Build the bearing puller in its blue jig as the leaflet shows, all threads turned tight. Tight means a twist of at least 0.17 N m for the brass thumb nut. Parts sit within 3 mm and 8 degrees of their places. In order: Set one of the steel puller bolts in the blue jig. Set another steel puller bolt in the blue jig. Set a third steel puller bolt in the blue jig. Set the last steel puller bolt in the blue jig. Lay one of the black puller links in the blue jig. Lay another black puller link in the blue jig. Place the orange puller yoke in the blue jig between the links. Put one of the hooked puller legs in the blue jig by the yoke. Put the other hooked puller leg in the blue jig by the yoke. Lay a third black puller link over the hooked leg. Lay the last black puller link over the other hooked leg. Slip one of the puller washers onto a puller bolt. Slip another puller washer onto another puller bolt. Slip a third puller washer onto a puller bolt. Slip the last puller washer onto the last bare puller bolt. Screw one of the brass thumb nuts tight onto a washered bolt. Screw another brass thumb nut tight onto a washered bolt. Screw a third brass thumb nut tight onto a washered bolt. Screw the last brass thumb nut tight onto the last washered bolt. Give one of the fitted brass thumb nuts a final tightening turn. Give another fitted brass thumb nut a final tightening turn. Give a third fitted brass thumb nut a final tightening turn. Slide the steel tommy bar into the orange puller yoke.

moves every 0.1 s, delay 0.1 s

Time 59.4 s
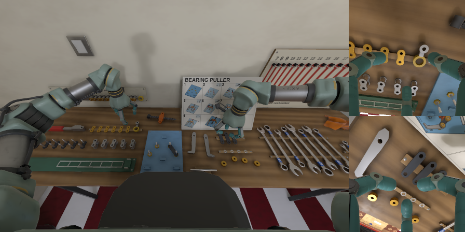C546 R569621336499600500599501513035t500474633i522513633m478513633e622538291 L435617358500600500577500564073t500545646i539478647m462478646e392565300 E500546

R540523506500509500500
R520521502
hold
R502506499
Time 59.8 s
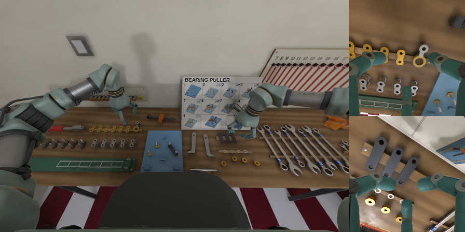C546 R585627339498600500600502501035t500474633i522513633m478513633e628542285 L435617358500600500577500564073t500545646i539478647m462478646e392565300 E500546

R500502498500500499500
hold
hold
hold
